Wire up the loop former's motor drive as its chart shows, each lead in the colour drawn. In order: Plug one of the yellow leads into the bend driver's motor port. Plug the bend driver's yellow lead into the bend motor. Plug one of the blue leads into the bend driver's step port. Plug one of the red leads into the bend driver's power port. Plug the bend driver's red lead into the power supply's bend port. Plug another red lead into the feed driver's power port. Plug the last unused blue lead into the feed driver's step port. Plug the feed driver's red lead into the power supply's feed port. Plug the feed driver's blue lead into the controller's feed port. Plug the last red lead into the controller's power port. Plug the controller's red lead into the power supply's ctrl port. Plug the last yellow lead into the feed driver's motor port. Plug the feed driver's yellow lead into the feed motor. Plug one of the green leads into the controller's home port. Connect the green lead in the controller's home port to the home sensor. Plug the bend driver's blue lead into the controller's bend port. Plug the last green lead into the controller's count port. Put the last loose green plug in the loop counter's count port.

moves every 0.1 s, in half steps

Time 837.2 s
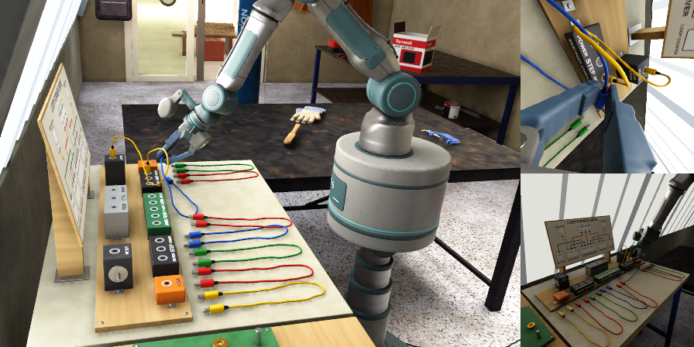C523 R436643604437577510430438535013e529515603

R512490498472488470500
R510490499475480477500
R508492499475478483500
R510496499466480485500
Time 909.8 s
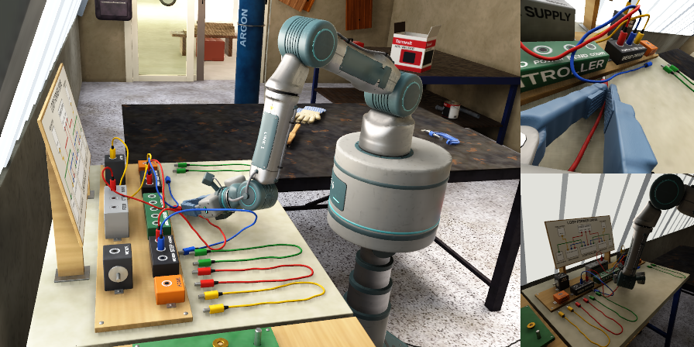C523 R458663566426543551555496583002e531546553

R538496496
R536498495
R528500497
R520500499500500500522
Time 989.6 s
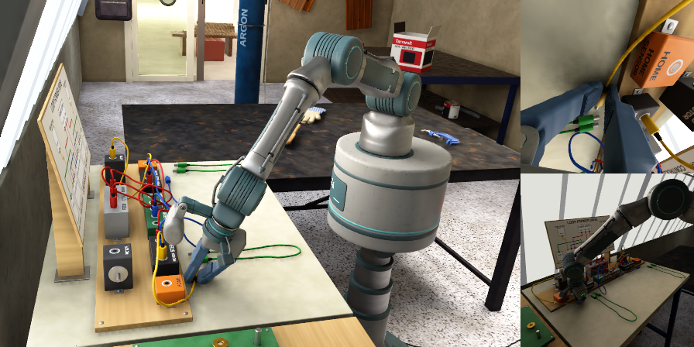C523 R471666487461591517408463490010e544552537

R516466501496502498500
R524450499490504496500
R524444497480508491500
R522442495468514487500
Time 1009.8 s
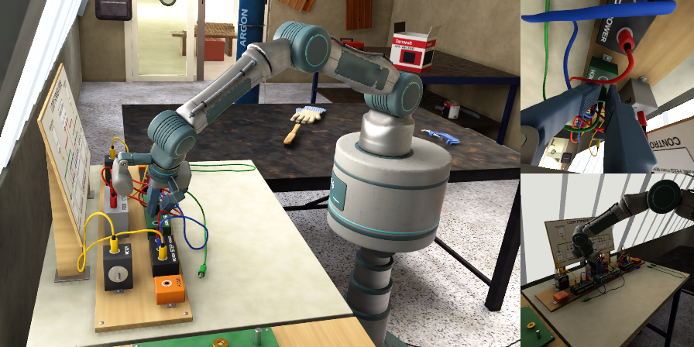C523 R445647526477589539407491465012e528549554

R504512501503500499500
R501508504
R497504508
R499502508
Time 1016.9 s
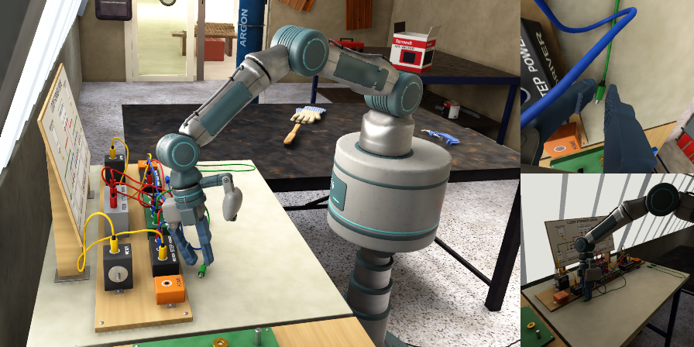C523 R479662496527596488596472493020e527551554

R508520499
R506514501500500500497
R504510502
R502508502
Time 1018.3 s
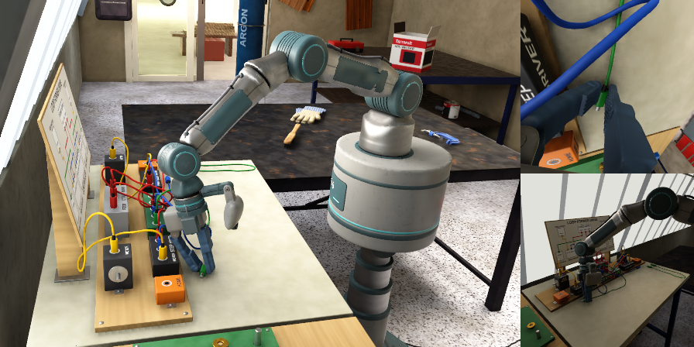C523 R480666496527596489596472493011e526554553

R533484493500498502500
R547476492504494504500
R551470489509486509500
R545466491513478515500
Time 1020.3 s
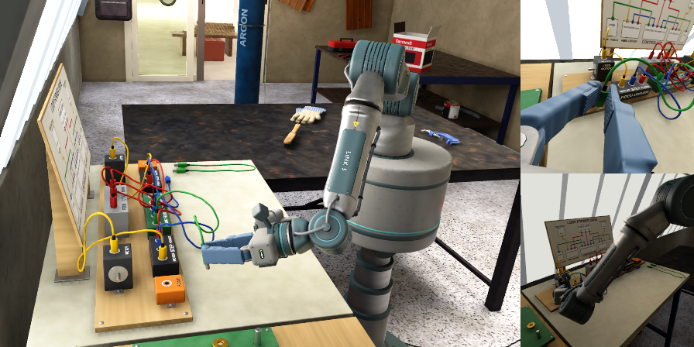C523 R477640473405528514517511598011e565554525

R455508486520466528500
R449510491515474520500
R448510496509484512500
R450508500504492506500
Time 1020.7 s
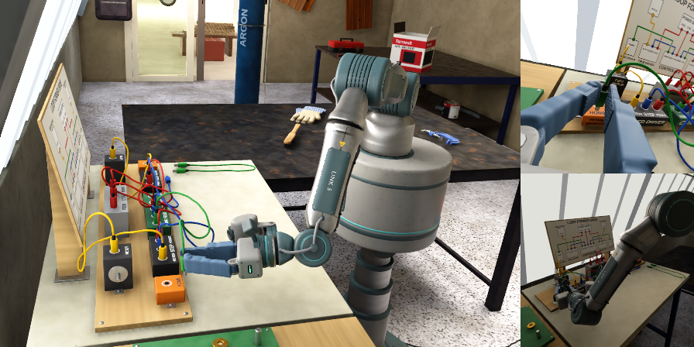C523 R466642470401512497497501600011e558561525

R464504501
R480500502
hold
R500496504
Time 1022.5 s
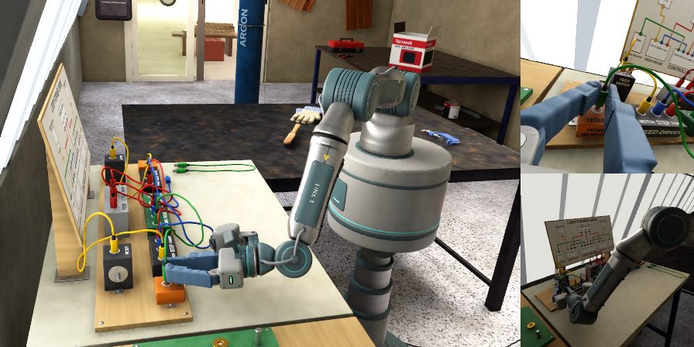C523 R459648470401510496496500600011e554569526

hold
hold
R502506502
R502514502
R502518502
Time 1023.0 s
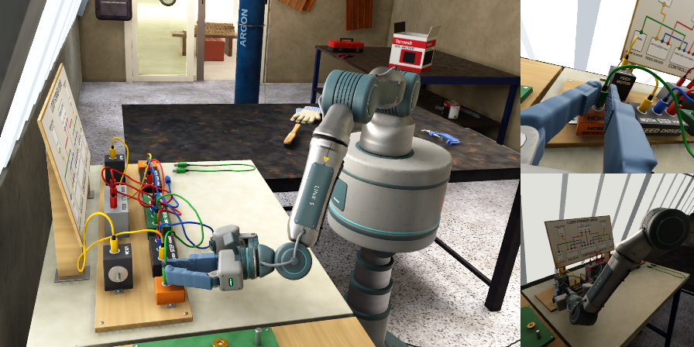C523 R459649469401510496496500600011e553570526

R502516502
R500518502
R500518502502498498500
R500514502
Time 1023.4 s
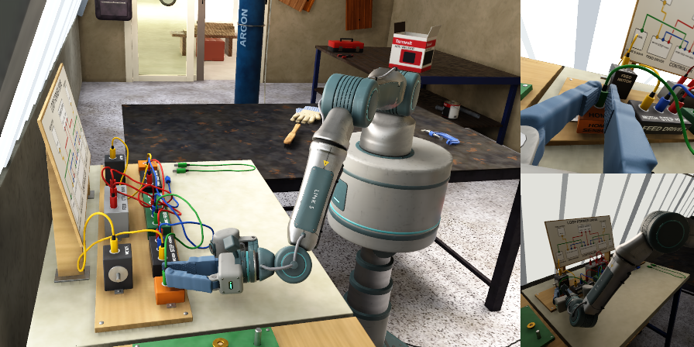C523 R459650469401509496496500600011e553572525

hold
R502506502
R502500502
R502496502
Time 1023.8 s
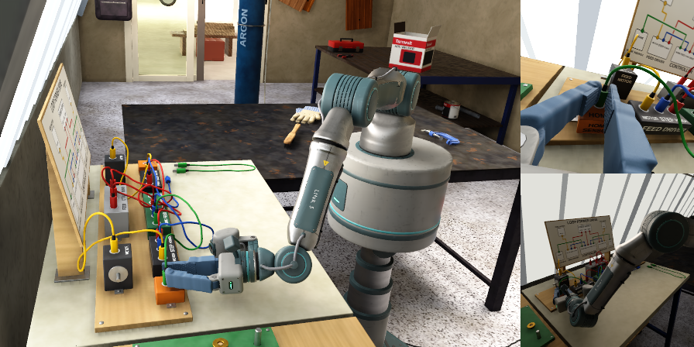C523 R459650469401510495495500600011e553572526

R502494502
R502492502
hold
hold
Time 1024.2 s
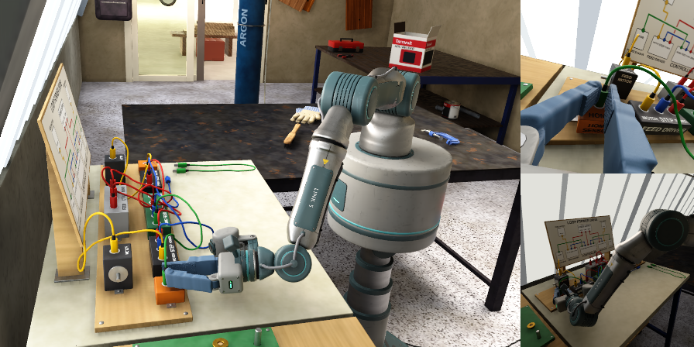C523 R459650469401510495495499600011e553571526

R502496502500502502510
R502498502500502502509
hold
hold
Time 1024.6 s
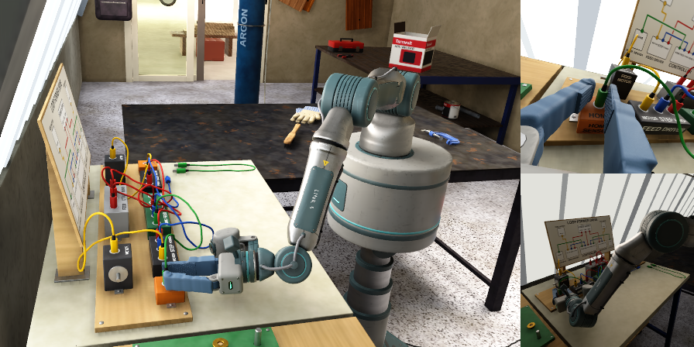C523 R459650469401510496496499600020e553571525

hold
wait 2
R509496504
R523492506
R545486509498500498500
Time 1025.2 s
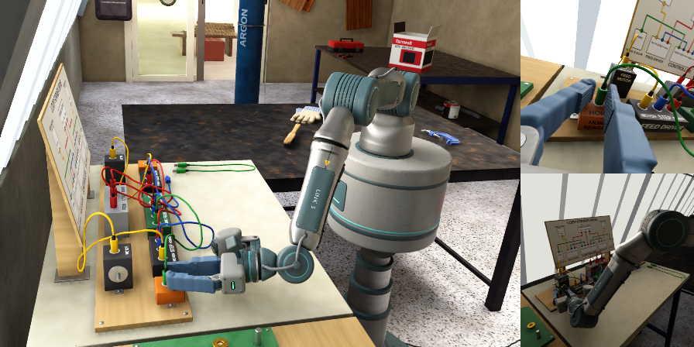C523 R461650470401510496496499600020e554570525

R566480509
R579474509495502495500
R583470515487506493500
R574462528474514484500
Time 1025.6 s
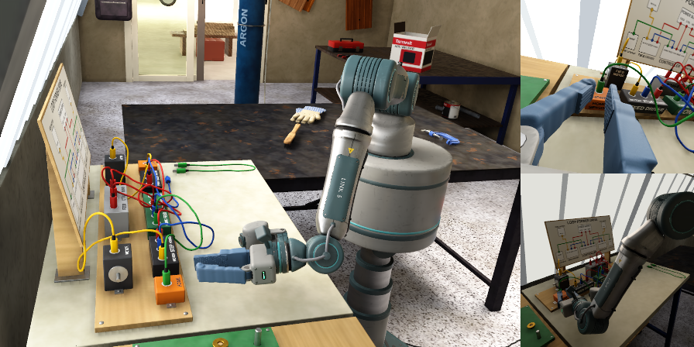C523 R477646472401513496497505600020e563559524

R560458543463522476500
R544456560455530472500
R533458571451534473500
R522462582451540474500
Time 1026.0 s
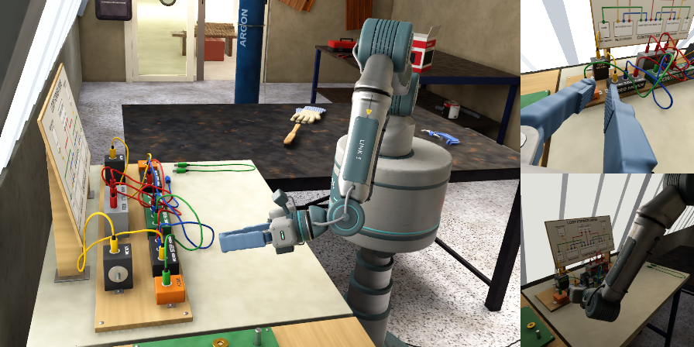C523 R487637483406532507519534592020e569539529

R515466592450544476500
R507470599452546479500
R500474604454550480500
R492478606455552483500
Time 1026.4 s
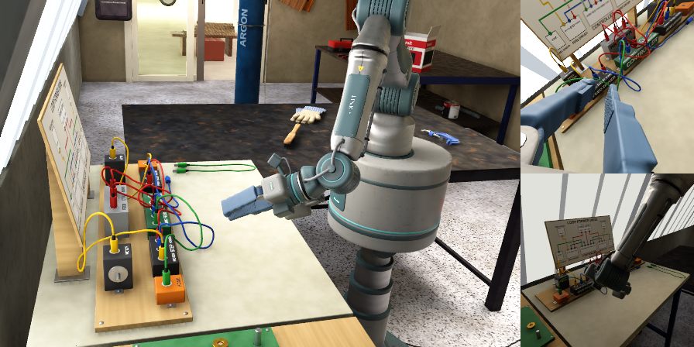C523 R489632504417552522552558563020e568523542

R489480607456554486500
R487484607457556488500
R485486605459556490500
R481490602460556494500
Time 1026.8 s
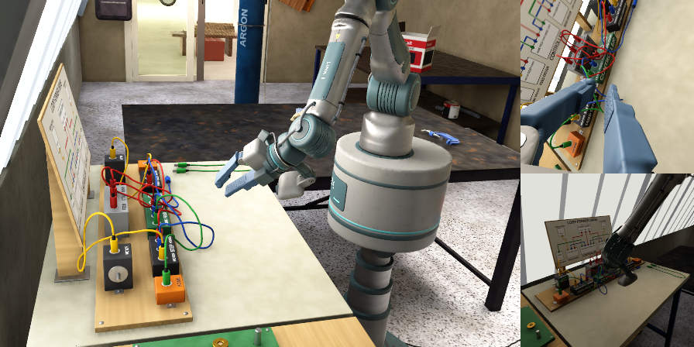C523 R486629526434567532574565516020e563512555

R480492601463558496500
R477494599465558497500
R476496596465558501500
R476498595466558502500
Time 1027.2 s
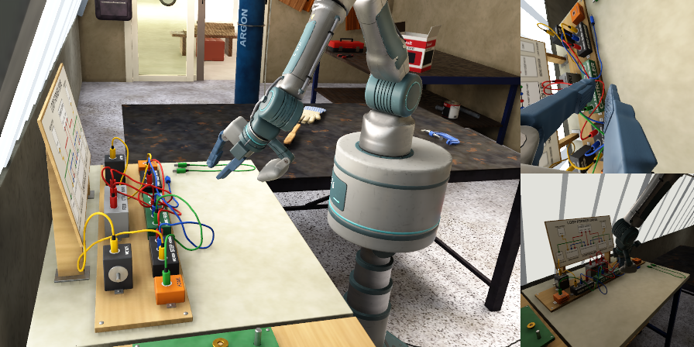C523 R480628547450578537571561465020e557506568

R475498593467558503500
R473500589468560504500
R472504585469560504500
R469506584469560508500
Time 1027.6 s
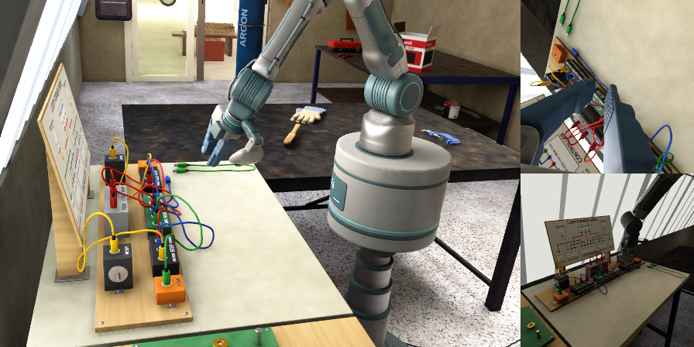C523 R474629567465587535544549424020e552504580

R468506582470560509500
R467508578470560510500
R466512575471560509500
R465514574473560510500
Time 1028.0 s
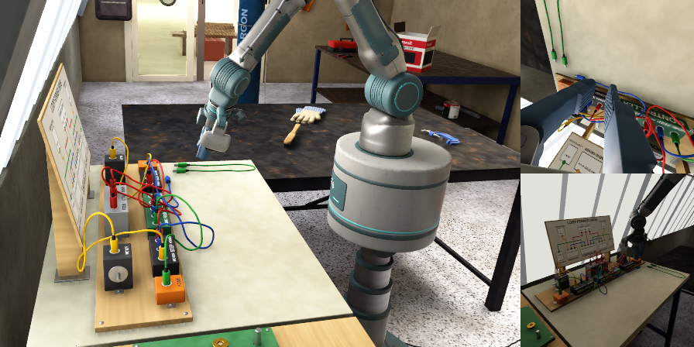C523 R467632584474592529501530405020e545504590

R463516571473560512500
R463518567472560513500
R460520564472560513500
R461524556473558513500
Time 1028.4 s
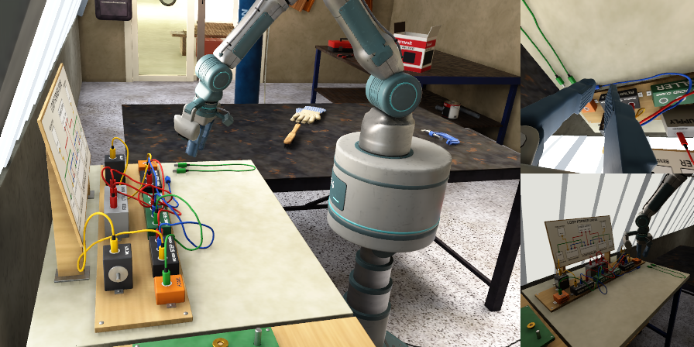C523 R458636599477595519455507411020e538507600

R460528552473558513500
R457532544473560513500
R457536539473560512500
R460540529475556512500
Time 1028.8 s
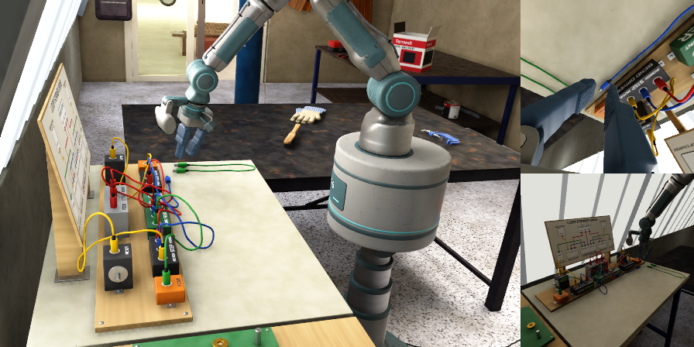C523 R448644609476596510421486441020e530513608

R462544519476552513500
R469546510479544509500
R476542505484532508500
R485528501492520506500
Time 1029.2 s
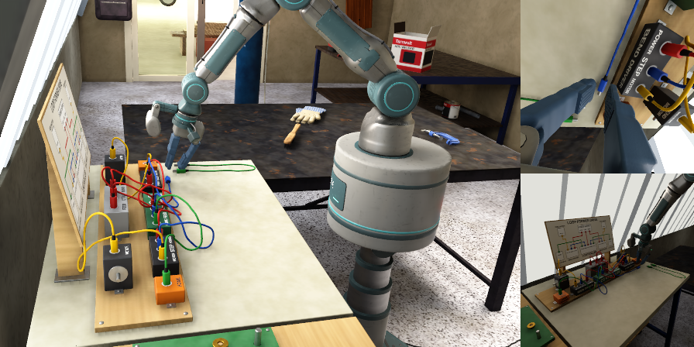C523 R440654612471596504407473473020e523521611

R494516498495510503500
R498506498
hold
hold
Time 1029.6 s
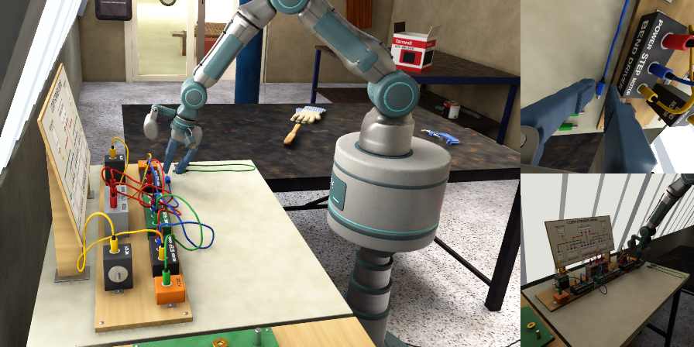C523 R439657612470595503407471478020e521523612

hold
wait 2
R501498496
hold
hold
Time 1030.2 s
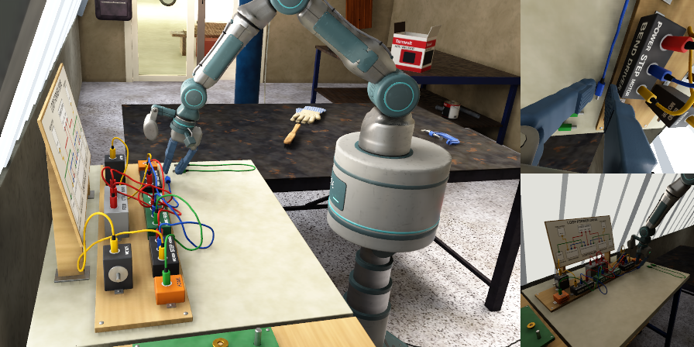C523 R439657611470595503407472478020e521523611

hold
R497506503500500500504
R492516507
R491522504500498502500
R496522499
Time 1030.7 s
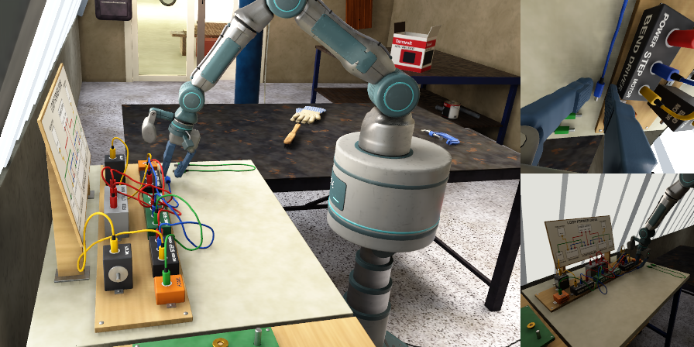C523 R437660612470595502407471477024e519526612

R500518498
R502514498
R506510501
R508504502
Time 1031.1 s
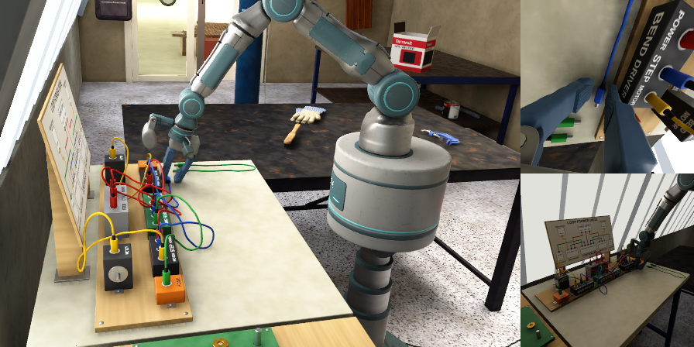C523 R438664612470595502407471477024e518529612

R510500502
R510500502
hold
hold
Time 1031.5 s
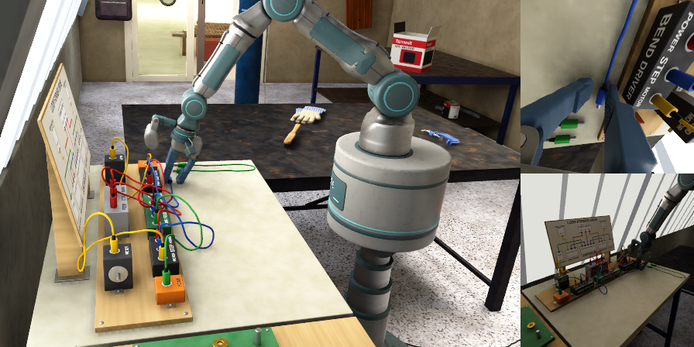C523 R439665613469595502407471477024e518528612

hold
R500502502500500500493
R499508504
R502508502
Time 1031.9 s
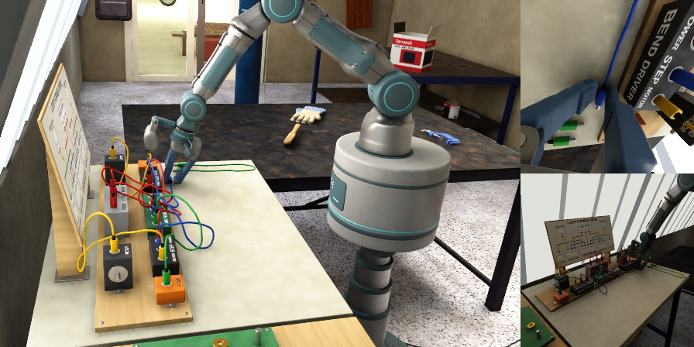C523 R438666613470595502407471477017e517529612

R504504501
hold
hold
R502498500500500498483
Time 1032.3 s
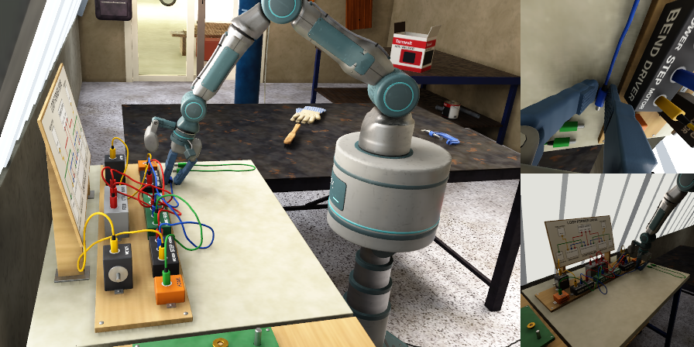C523 R439666613470595502407471477014e517530612

hold
hold
hold
hold
hold
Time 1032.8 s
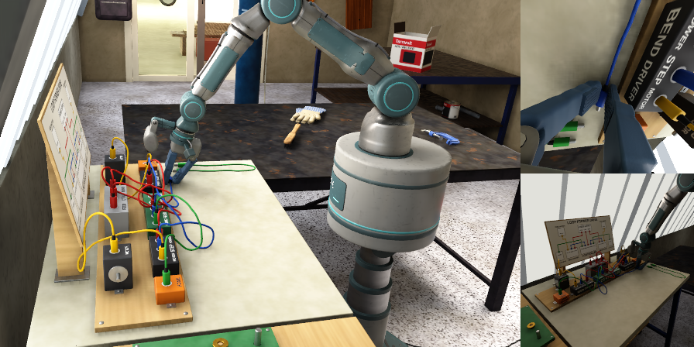C523 R439666613470595502407472477012e517530612

R506494499
R512486501
R520470504500502500500
R523458505498504500500
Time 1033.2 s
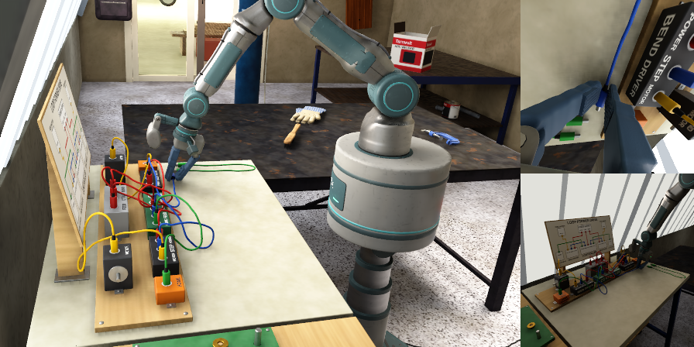C523 R441663614470595502407471478012e519527613

R528452502491510496500
R526448495485516493500
R519446483475520489500
R514448470467522489500
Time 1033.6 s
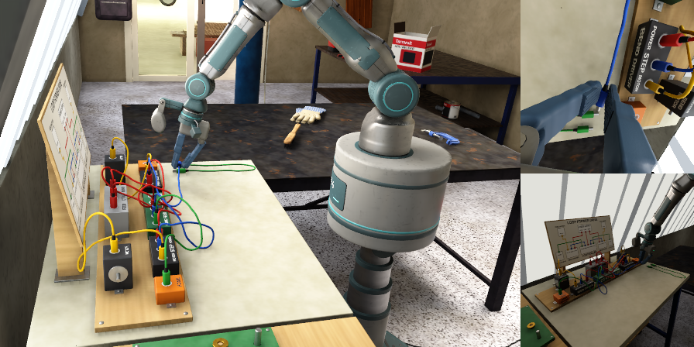C523 R446652612475597492403475494012e525519615

R506448456459522490500
R501446444454520491500
R497446434448518495500
R496446426444518498500
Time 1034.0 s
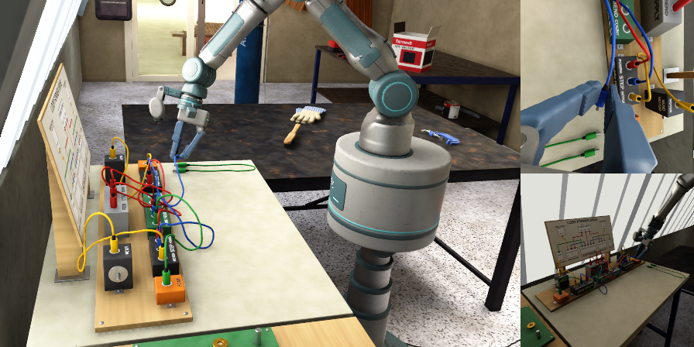C523 R446642601477592468403481514012e528515618

R492448420442516500500
R490448415440514503500
R487452413440514507500
R486454415441516511500
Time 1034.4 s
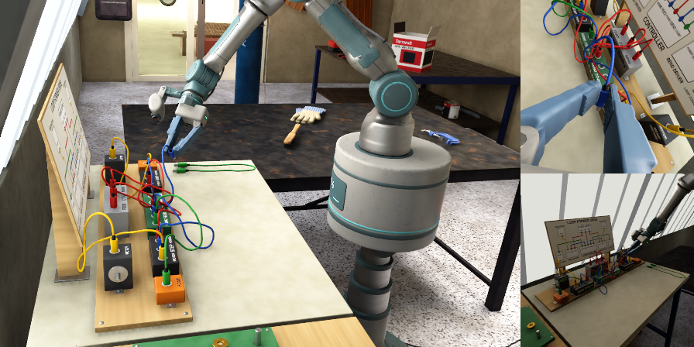C523 R444630581469567432406490533012e528516620

R484460420443518513500
R483466422447520512500
R486476427452524515500
R486482435455528517500
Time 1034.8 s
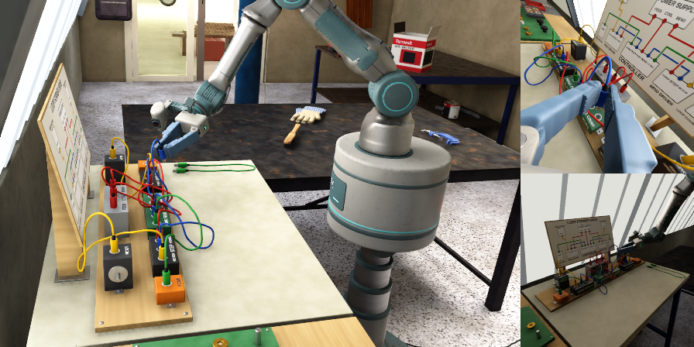C523 R440624565452535420414497551012e523521616

R486492445463532519500
R485504456471534518500
R487516468480534517500
R492528479488532517500
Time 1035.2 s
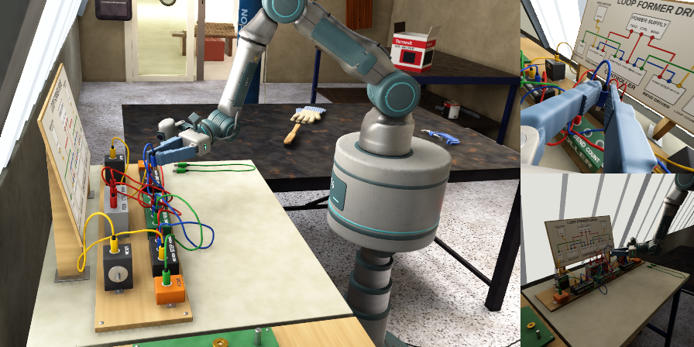C523 R436626557430512430429498570012e518529607

R494536489493526513500
R497538495497518510500
R499530498
R500518500
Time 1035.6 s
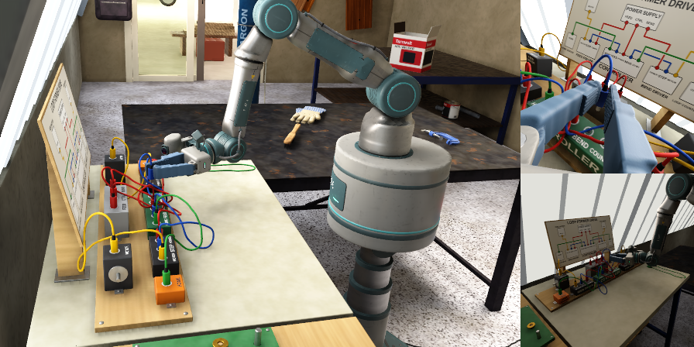C523 R435633555422507438437496578012e513538600

R500506500500502500500
R502500499
hold
hold
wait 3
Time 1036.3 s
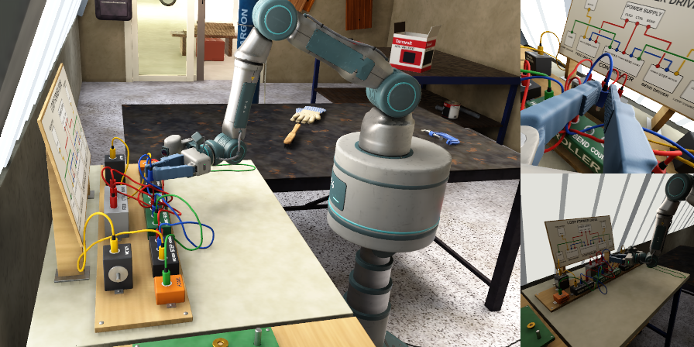C523 R435634555422507438438496578012e513539599

R502498504
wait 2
R502496499
hold
R502502499
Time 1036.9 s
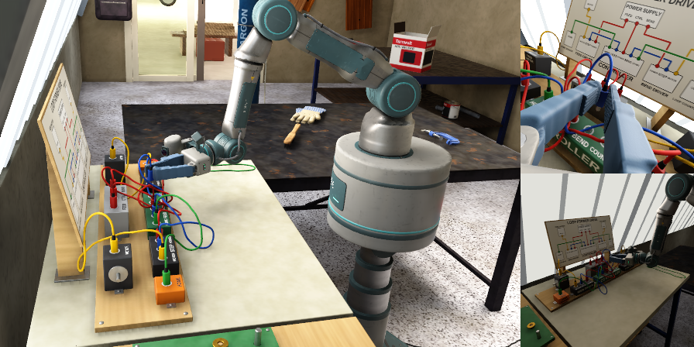C523 R435634555422507438438496578012e513539600

R500510496498500501500
R499516494
R498516495497500499500
R498518496497500499500
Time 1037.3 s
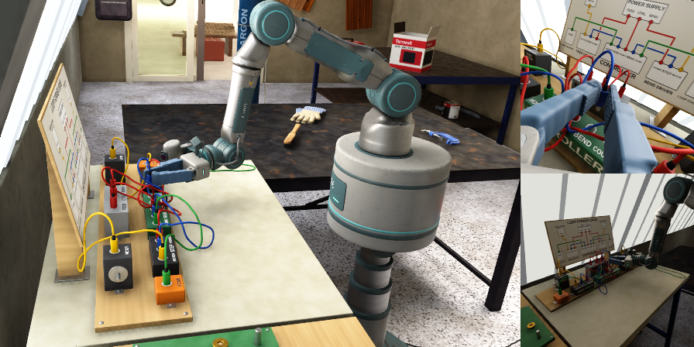C523 R434637554422506438438497578012e511542599

R501522497
R502524499
R502524499
R502516499
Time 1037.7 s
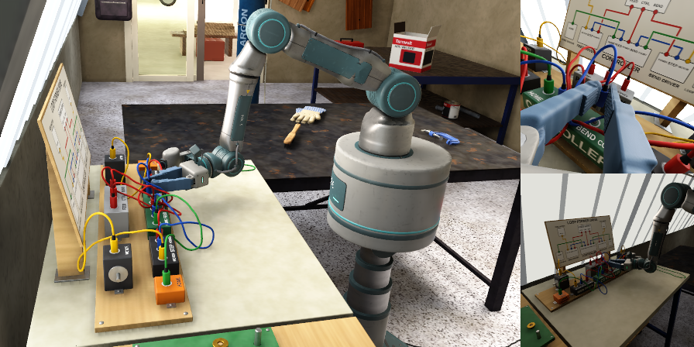C523 R434643554422506438438497578012e509548598

R503506501
hold
hold
hold
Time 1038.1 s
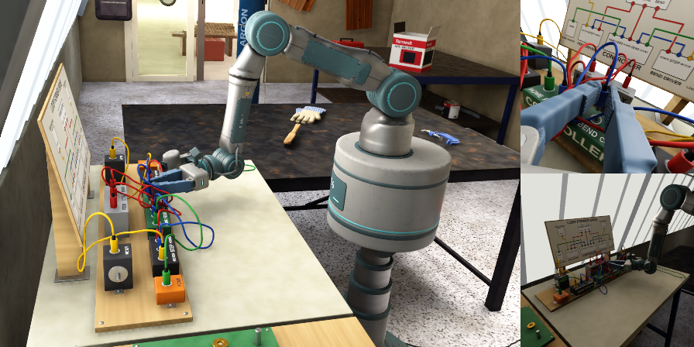C523 R434644554422506438438497578012e508548598

R501504502
R502510503499500498500
R510508508
R518502511
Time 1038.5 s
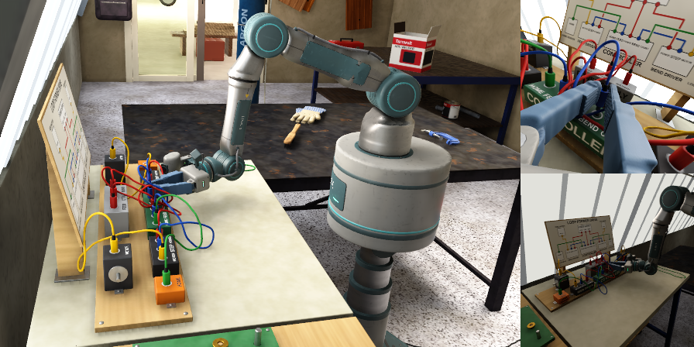C523 R435646555422506438438498578012e508550598

R523498512
R523496512
R521496513
R521498514
